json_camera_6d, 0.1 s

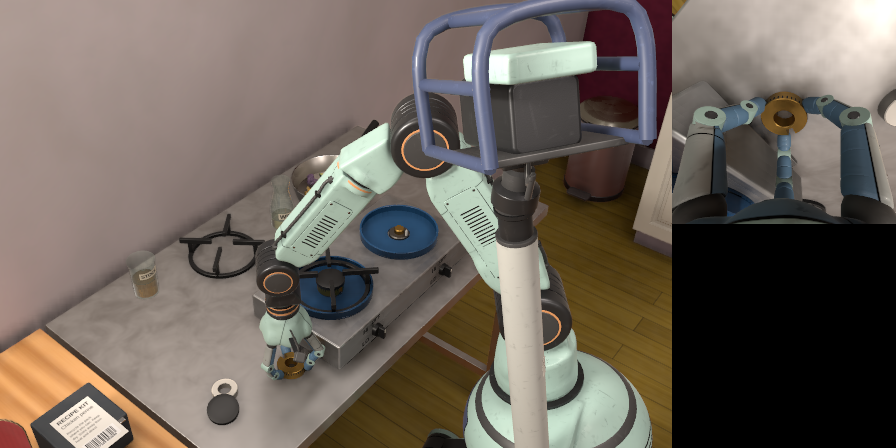R -85 263 1479, 6 75 66, -98 -8 18, 47, tips 0 -31 146, 27 16 146, -27 16 146. Base. Camera 1137, -1 -79 -62
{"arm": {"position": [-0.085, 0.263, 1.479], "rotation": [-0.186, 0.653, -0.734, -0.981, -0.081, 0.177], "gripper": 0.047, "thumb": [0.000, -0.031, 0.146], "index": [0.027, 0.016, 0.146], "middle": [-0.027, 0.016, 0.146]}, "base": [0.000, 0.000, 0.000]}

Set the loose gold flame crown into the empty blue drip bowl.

{"arm": {"position": [-0.085, 0.258, 1.475], "rotation": [-0.186, 0.653, -0.734, -0.981, -0.082, 0.177], "gripper": 0.032, "thumb": [0.000, -0.016, 0.141], "index": [0.007, 0.004, 0.137], "middle": [-0.008, 0.005, 0.137]}, "base": [0.000, 0.000, 0.000]}
